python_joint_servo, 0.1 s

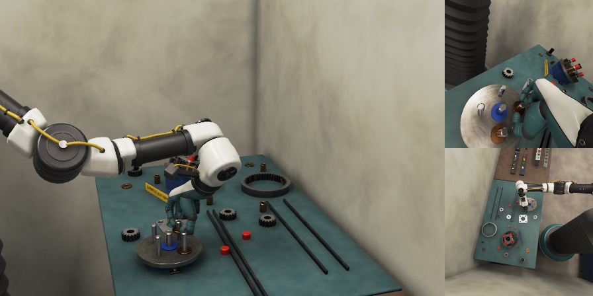R joints 26 41 60 72 -103 -86, 387 -461 899, -19 2 -98, 26 97 -3, 16, tips 17 25 107, 18 67 108, 6 45 65, -10 42 58, -22 41 52. Torso joints 459. Base. Camera -375 -1302 1491, 69 64 -33, 68 -74 -1
arm.servo_j([0.457, 0.722, 1.041, 1.253, -1.802, -1.494])
arm.gripper.move(0.016)
arm.move_thumb(0.017, 0.025, 0.107)
arm.move_index(0.018, 0.067, 0.108)
arm.move_middle(0.006, 0.045, 0.065)
arm.move_ring(-0.010, 0.042, 0.058)
arm.move_little(-0.022, 0.041, 0.052)
torso.move(0.459)
base.move(0.000, 0.000, 0.000)

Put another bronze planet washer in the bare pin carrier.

arm.servo_j([0.512, 0.681, 0.930, 1.176, -1.808, -1.547])
arm.gripper.move(0.000)
arm.move_thumb(0.017, 0.027, 0.106)
arm.move_index(0.018, 0.062, 0.106)
arm.move_little(-0.021, 0.041, 0.053)
